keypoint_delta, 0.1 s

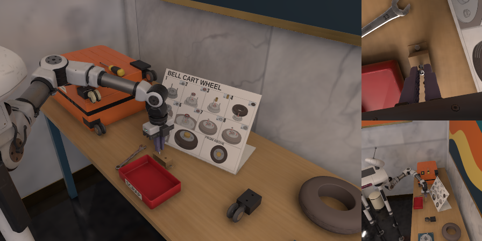R -83 690 868, -1 100 0, 74 1 67, 10. Base. Camera 745, 0 55 84, 100 0 0

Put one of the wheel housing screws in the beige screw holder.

R500500500489500490510500509 B500500500
